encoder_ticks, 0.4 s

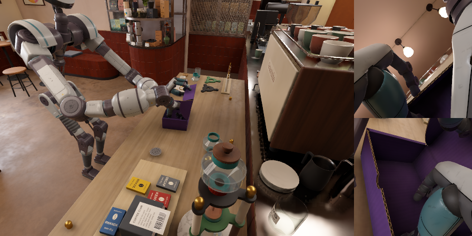R joints 75 24 -46 70 66 -66 -29, 872 -80 23, 1 0 -100, 56 83 0, 48, tips 21 12 153, 22 105 154, 9 54 91. L joints 61 15 -50 82 -88 -44 94, 935 -3 218, 99 12 -9, -12 24 -96, 16, tips 20 -12 153, 32 -60 144, 14 -38 110. Torso joints 482. Base. Camera 1146 -990 693, -23 79 -57, 96 29 1
2901,2317,1527,2847,2794,1292,1716,48,21,12,153,22,105,154,9,54,91,2748,2223,1482,2982,1051,1543,3123,16,20,-12,153,32,-60,144,14,-38,110,482,0,0,2048

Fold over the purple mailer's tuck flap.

2885,2313,1525,2831,2791,1310,1700,48,21,11,153,22,105,154,9,54,91,2749,2223,1478,2966,1049,1548,3130,12,20,-12,153,29,-50,138,14,-38,110,482,0,0,2048
